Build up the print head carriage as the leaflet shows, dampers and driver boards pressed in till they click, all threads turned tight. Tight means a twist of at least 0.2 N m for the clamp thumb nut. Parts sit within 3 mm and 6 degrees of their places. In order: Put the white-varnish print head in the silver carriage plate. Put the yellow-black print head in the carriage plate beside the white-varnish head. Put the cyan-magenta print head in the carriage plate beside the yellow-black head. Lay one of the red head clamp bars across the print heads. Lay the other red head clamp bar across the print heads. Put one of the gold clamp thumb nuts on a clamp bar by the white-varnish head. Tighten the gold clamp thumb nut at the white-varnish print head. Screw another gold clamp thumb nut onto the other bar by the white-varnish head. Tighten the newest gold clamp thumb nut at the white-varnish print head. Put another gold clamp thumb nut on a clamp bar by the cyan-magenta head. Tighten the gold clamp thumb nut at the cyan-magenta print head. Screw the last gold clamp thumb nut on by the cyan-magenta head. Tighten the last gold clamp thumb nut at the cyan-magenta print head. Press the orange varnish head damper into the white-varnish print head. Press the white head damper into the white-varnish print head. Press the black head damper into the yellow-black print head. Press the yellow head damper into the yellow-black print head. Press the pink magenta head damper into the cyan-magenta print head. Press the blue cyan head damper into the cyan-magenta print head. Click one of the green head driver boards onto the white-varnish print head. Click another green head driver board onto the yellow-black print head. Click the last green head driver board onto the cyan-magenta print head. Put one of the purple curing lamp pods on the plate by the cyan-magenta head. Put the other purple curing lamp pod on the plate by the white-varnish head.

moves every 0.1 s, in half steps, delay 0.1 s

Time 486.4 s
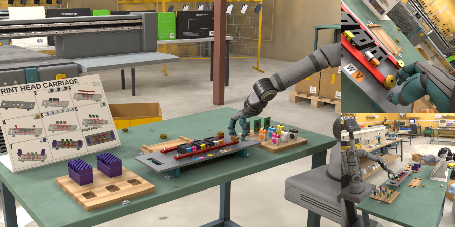C515 R554622627500600500442500582028t513519604i520560605m505560606e644542599

R448500453
R479500452
R534500488
R571500529
R556500552
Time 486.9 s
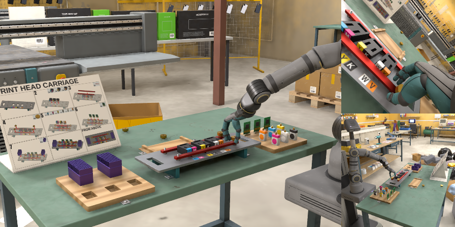C515 R550622621500600500442500582029t513519604i520560605m506562606e638543598

R520500550
R468500513
R436500479
R448500453
R479500452
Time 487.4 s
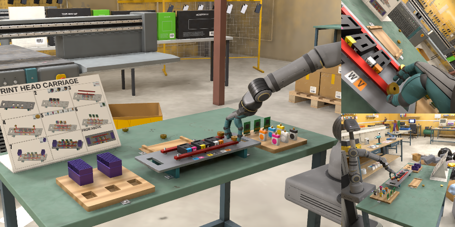C515 R549622625501600500442501582032t511515605i520560605m505559606e639543599

R534500488
R571500529
R557500551
R518500549
R468500513
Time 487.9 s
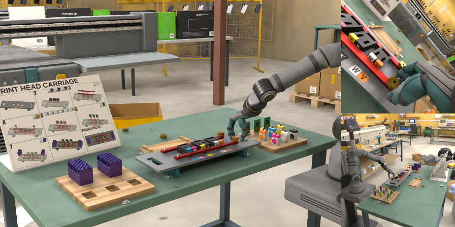C515 R555622625500600500442500582029t513519604i521562605m506560606e643542599

R434500478
R448500453
R481500453
R534500488
R573500525e570496517
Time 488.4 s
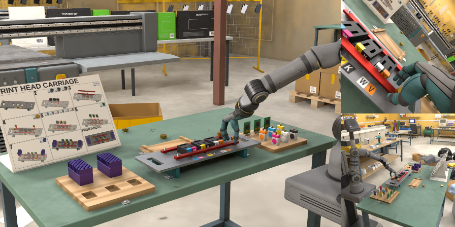C515 R548622620501600500442501582028t513519604i520560605m505559606e636543598

R571500539
hold
R525502514
Ri499494499
Ri499496500
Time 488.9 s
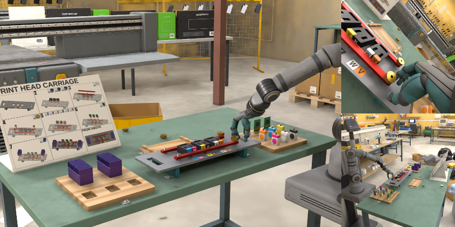C515 R557622625500600500442500582029t513519604i520561605m505559606e646542600

Ri499497500
R498498503
R486498515
R470498523
R445500503
R428500473i501501500
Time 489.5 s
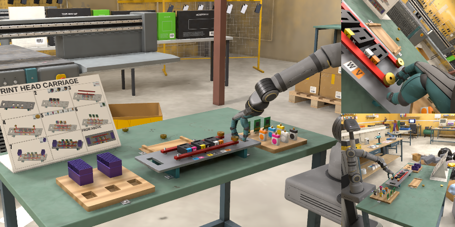C515 R556622626500600500442501582027t513519604i519558605m505559606e644542600

R445500451i501502500
R479500449
R534500488i500501500
R571500529
R556500552
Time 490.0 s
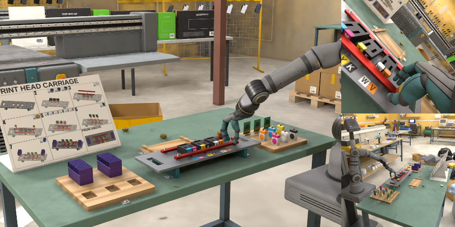C515 R549622620501600500442500582028t513519604i520560605m505559606e637543598

R520500550
R469500514
R437500477
R448500453
R479500452
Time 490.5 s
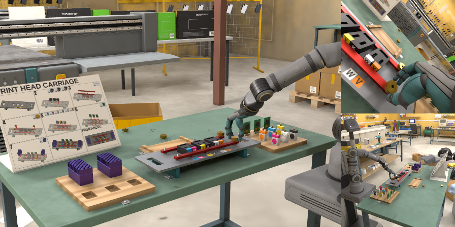C515 R551622626501600500442501582031t511516605i520560605m505559606e639543599

R532500487
R569500527
R556498552
R520500550
R469500514
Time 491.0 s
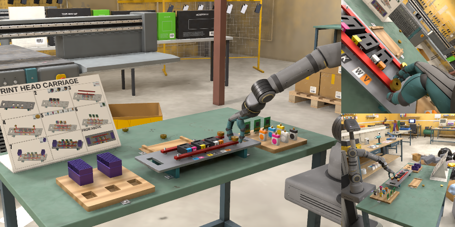C515 R554622624500600500442500582030t513519604i521562606m506561606e643542599

R436500479
R448500453
R479500452
R532500487
R571500529
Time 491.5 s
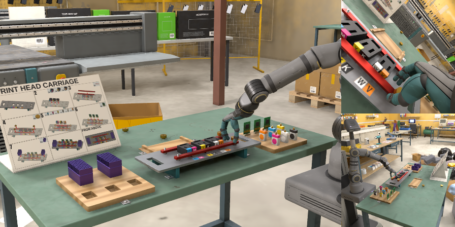C515 R547622621501600500442501582029t512518604i520560605m505559606e636543598

R556498552
R520500550
R469500514
R437500477
R448500453
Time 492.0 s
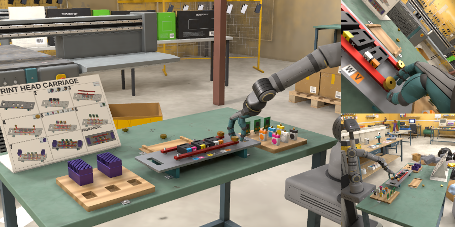C515 R554622627500600500442500582028t513519604i520560605m505560606e642543599

R479500452
R532500487
R571498529
R556498552
R520500550
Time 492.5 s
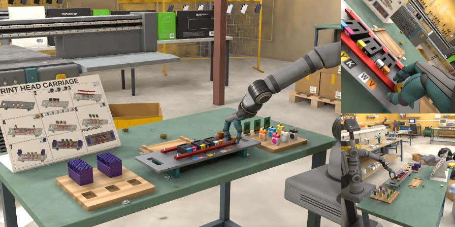C515 R550622621500600500442500582029t513519604i520560605m506561606e640543599

R468500513
R434500478
R448500453
R475500451
R509500482
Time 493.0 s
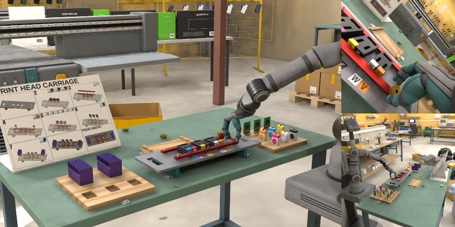C515 R549622624501600500443501582032t511515605i520560605m505559606e637543598

R529500515
R527500528
hold
hold
hold
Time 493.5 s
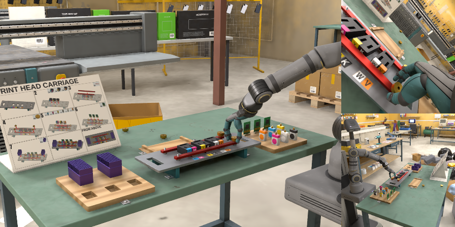C515 R551622623500600500442500582028t513519604i520560605m505560606e639543598

hold
R502498504t500502500i500497500m500496500
R502496504t500505500i500495500m500494500
hold
R503496502t500504500i500495500m500500499
Rt500499500i500495500m500500499
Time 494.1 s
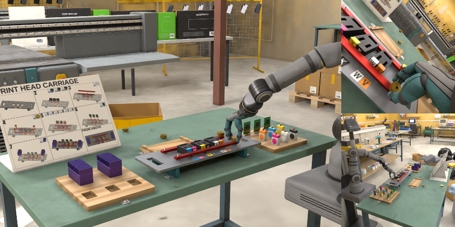C515 R551622624500600500442500582022t513522605i520556605m506557606e640543599

R503498502500504500500i500495500
R500498503500520500500t500509498i499497499m500493498
R500500503500538500500t501517495i498493497m499490497
R502500501500552500500t502524492i498490496m499487495
R502500501502558501500t501516495i499493497m499491497
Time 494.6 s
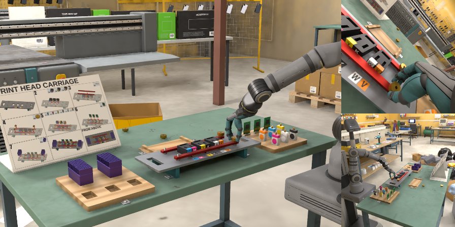C515 R551622624500600500449501586019t513523604i520553605m506556605e638543598

R502498501502560501500
R500498503500562500500
R500498503500562500500t501516495
R500498503500562500500
R503498502500562500500t501517495i498493498m500490496
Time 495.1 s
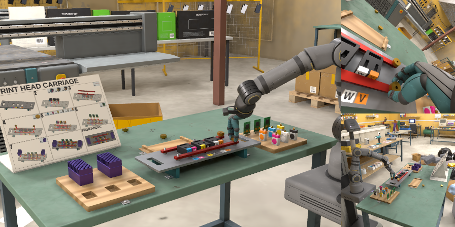C515 R551622624500600500487500599018t513524604i520553605m505556605e629544596

R503498502500562500500
R502498501500562500500t501518494i498492498m500489496
R502498501500562500500
R502498501500562500500
R502498501500558500500t501519494i499491497
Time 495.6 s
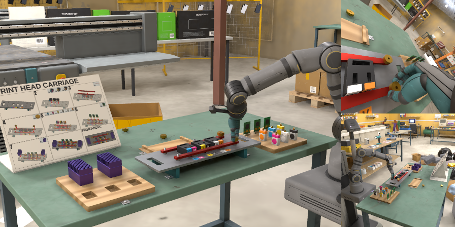C515 R551622624500600500530500596018t513524604i520553605m505556605e620547595

R502498501500544500500m500488495
Rt501520493i499490497
Rt501521493m499487495
Rt501521492
hold
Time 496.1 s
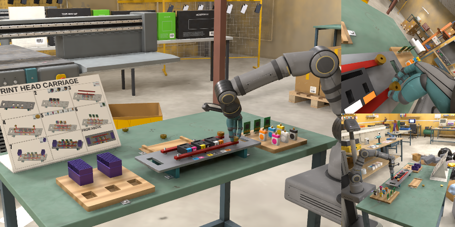C515 R551622624500600500554500584018t513524604i521553605m506556606e613550595

hold
R503500500500508500500
R504500501498516499500
R504500501498524499500
R504498501498528499500
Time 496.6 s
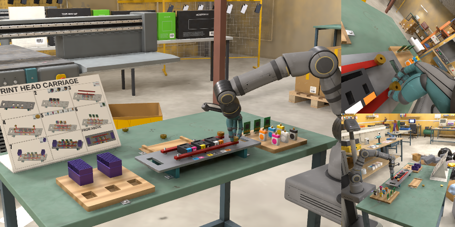C515 R551622624500600500556500583017t513524604i521553605m505556606e613551595

R504498501500528500500
R503498500499528502500
R503500500500528500500
R503500500500528500500
R503498500500528500500
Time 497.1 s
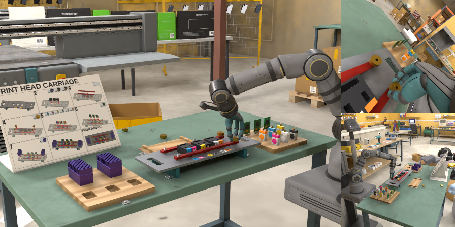C515 R551622624500600500571500570017t513524604i521553605m505556606e609553595

R503498500499528502500
hold
hold
hold
R504498498500502500500
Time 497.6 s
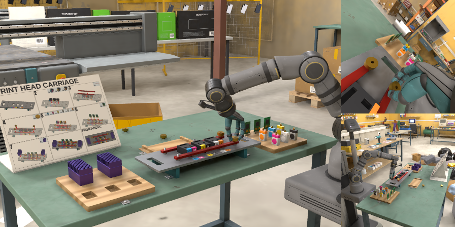C515 R551622624500600500581500559017t513524604i521553605m505556606e607555596

hold
hold
R503498500t499516495i498493498m500490496
Rt500505499i499498499m500497499
Rt500499500i500501500m500501500
R503500500498496499500t500499500i500501500
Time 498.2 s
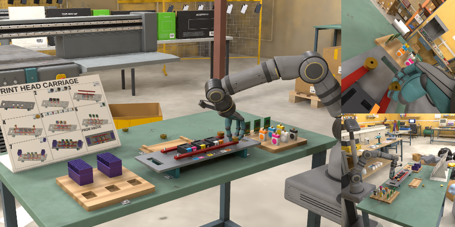C515 R551622624500600500582500558019t514524604i521553605m505556606e606555596

R503500500498472499500t500499500i500502500m500502500
R502500497498442499500t499498500i500502500m500502500
R502498497500420500500t499497500i500504500m500504500
R503498500500410500500m500502500
R502498501499406502500
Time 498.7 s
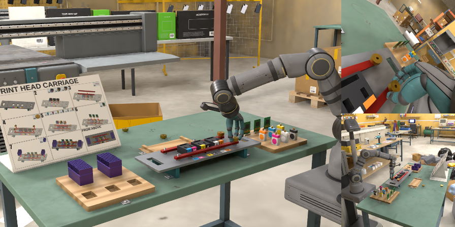C515 R551622624501600500561500579026t513520604i521558605m505560606e611552595

R500498500500404500500i500502500
R500498500500404500500
R500498500500404500500i499501500
R502498501500404500500i499500500
R502498501499404502500
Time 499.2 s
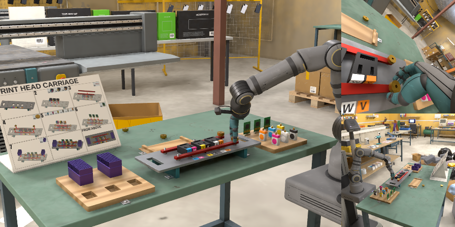C515 R551622624501600500501500600029t513519604i520560605m505560606e625546596

R503500500499404502500
R498500499499410502500
R481498498502434501500
R465498493502462501500
R473498479
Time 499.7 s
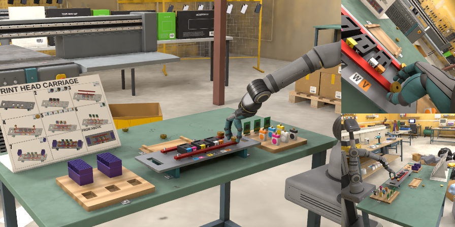C515 R550622623501600500446500584029t513519604i520560605m505560606e638543598

R496498472
R542498497
R573498533
R557500553m500499499
R520502550m499494498
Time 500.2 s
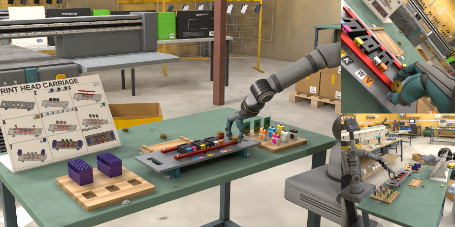C515 R553622623500600501442499581032t513519604i521563606m506564606e641543598

R468502513i499495499
R434500478i500498500m500499500
R446500452
R480498450m500501500
R535500487t501502500
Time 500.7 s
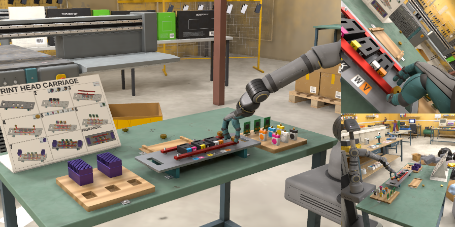C515 R548622622501600500443500582029t512518605i520559606m505559605e637543598

R571500529
R557500553
R521500551m499494499
R469500514i498495499
R435500476
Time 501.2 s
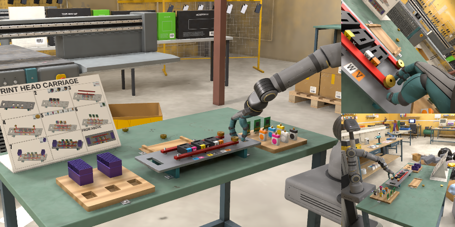C515 R555622626500600500442500582029t513519605i520560606m505560605e644542599

R448500453
R477498450
R509500482i500501500
R526500515
R525500526
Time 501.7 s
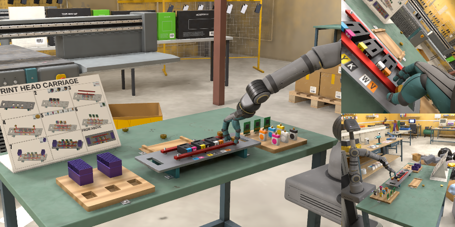C515 R548622620501600500443500582028t513519605i520559605m505559605e637543598

R518500523m500499500
hold
hold
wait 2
R500498503t500505500i500495500m500495500
R499498504497500500500
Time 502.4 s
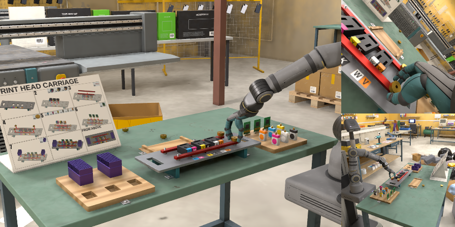C515 R551622623500600500443500582029t513519605i520560605m505560605e640543598

Rt500505500i500495500m500495500
Ri500495500m500501500
Rt500500499i500495500
R500500503500502500500t501509498i500497499m500495498
R500500503500518500500t501517495i499493498m500490497
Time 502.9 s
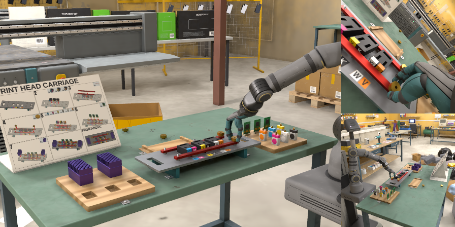C515 R551622624500600499443501582022t513522605i520554606m505557606e640543598

R502500501500536500500t501515496i499495498m500492498
R500498503500552500500t501516496i499494498m500493498
R500498503500560500500t502516495i499493498m500492497
R500498503500562500500
R500498503500562500500t504518494i498493497m499490496
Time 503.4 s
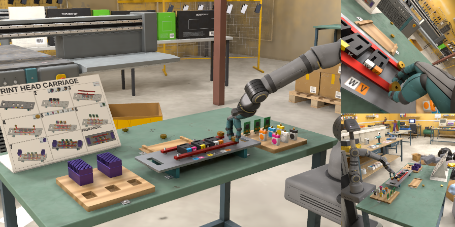C515 R551622624500600499463501593018t511524604i520553605m506556606e635543598

R502498501500562500500t505521493i498492497m499489496e450512487
R503498502500562500500t506523492i498491497m499488495
R503498502500562500500
R503498502500562500500t507522492
R503498502501564498500
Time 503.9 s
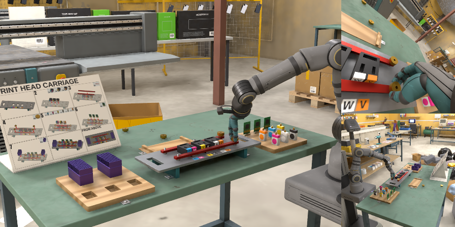C515 R551622624500600499504501600018t510524604i520552605m506556606e626545596

R503498502501564498500
R504498501500564500500
R504498501500560500500t509522492i498492497m498486494
R504498501500544500500
Rt511522492
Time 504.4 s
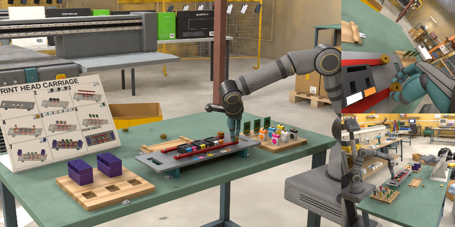C515 R551622624499600500540500591017t509525604i520552605m507557606e616549594

hold
hold
hold
R504498501t509517494i498494498m498488495
R502498501500500500500t503506499i499498500m499496499
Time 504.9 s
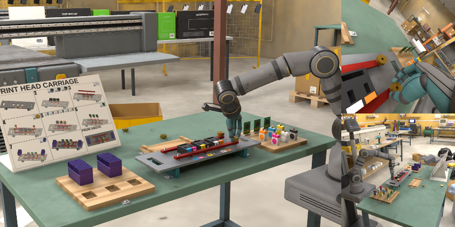C515 R550622624500600500553500585017t509525604i520552605m506557606e614550594

Rt500499500i500501500m500501500
R502496501t500499500i500501500
R502486501t500499500i500502500m500502500
R506474499t500498500i500502500m500502500
R528468496499498502500t501494500i500506500m500505500
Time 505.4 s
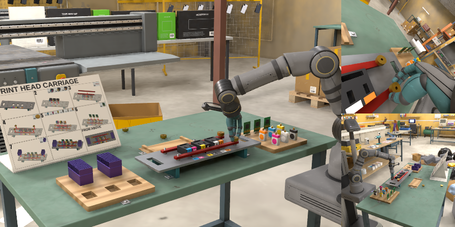C515 R551621624500600500553500585023t509522604i520554605m506560606e614550594

R556470492500498503500t502489500i500513500m500509500
R586476490501496506500t503491500i500511500m500506499
R601482489501496506500m499503499
R588486506502494507500t502498500
R555488529502494507500
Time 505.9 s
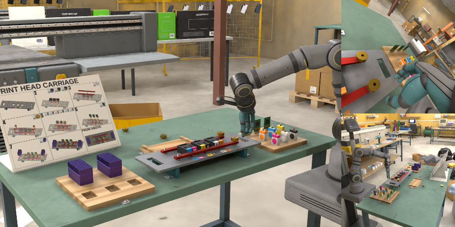C515 R563616622496600501551501586042t512512604i520566605m506567605e626545596

R495488554502494507500t501500500
R441490568501494508500
R409492571502496507500
R399494567504496508500
R413494555
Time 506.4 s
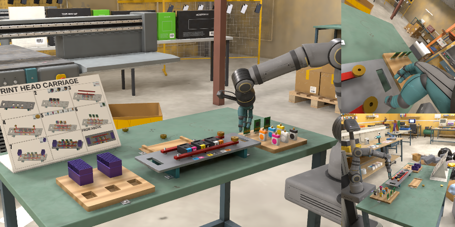C515 R558614633492600502548502588043t513512604i520567605m505567605e628544597

R433496542
R459498527502498504500
R479498514500498503500
hold
hold
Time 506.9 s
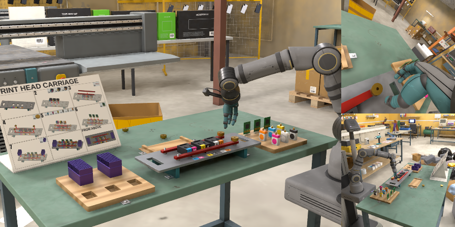C515 R547613639489599503547502588043t513512604i520567605m505567605e618548597

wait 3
Ri499501500m500499500
Rt500495501i498507501m499492497
Rt500487501i496515501m499476482
Rt500481499i495518499m500471466
Rt501483498i495515497m501480463
Rt500489498i496508498m501492478
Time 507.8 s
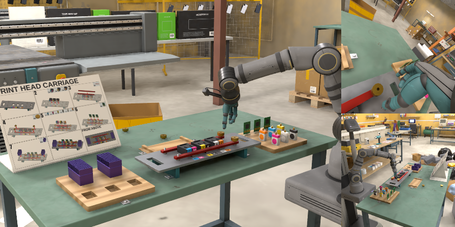C515 R547613639489599503547502588049t512500605i517581606m504544588e617548597

hold
Rm500500496
hold
hold
R502494501e501494496
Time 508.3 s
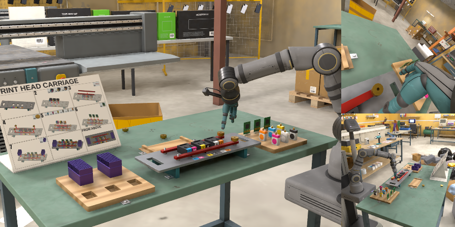C515 R547613639489599503547502588061t512489603i513589604m505536563e617548597

R502482501e501482496
R502468501e500468497
R500452503e501454498
R500438503e501446498
R500432503e503442500
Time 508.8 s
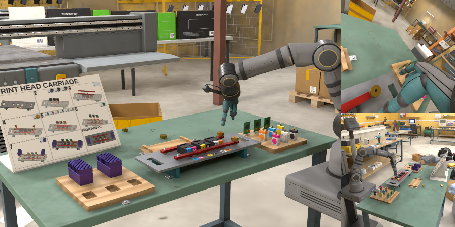C515 R547609639489599503547502588061t512489603i513589604m505537563e617544597

R502434501e502442501
R502438501e502442501
R502440501e500442500
R502442501e500442500
R502442501e500442500
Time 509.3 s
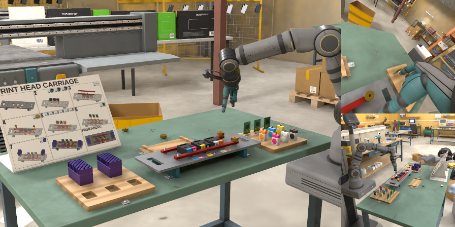C515 R547597639489599503547503588061t512489603i513589604m505537563e618533597

R500442503e500442500
R500442503e500442500
R500442503e500442500
R502444501e500442500
R502444501e500442500
